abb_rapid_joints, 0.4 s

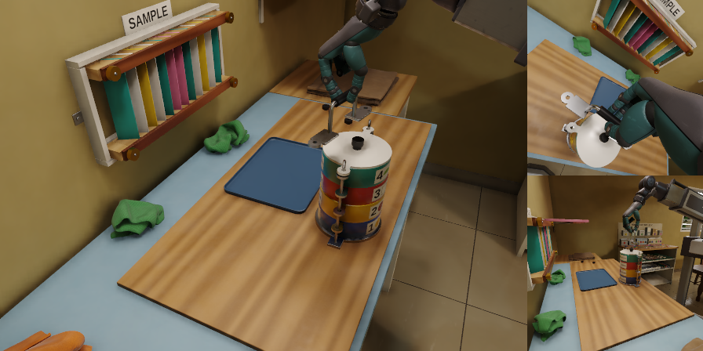R joints 32 106 74 -1 -82 3, 562 -308 332, -17 12 -98, 80 -57 -21, 11, tips 15 34 121, 23 61 122, 6 60 123, -8 28 64, -17 31 56. Torso joints 694. Base. Camera 650 372 640, 7 -81 -58, -100 -7 -2
MoveAbsJ [32.1,106.4,73.7,-1.2,-81.6,3.2], vmax, fine, tool0;
g_MoveTo 11.1;
Set_thumb [15.2,34.5,121.4];
Set_index [23.1,60.9,122.2];
Set_middle [5.9,60.2,122.9];
Set_ring [-8.2,28.4,64.1];
Set_little [-17.0,31.0,56.2];
Set_torso [694.2];
Set_base [0.0,0.0,0.0];

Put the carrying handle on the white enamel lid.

MoveAbsJ [38.8,104.5,58.3,6.6,-80.3,-15.1], vmax, fine, tool0;
g_MoveTo 0.0;
Set_thumb [15.2,47.5,117.4];
Set_index [22.6,55.6,121.4];
Set_middle [5.5,51.7,119.2];
Set_ring [-8.7,28.8,62.8];
Set_little [-16.4,31.0,56.9];
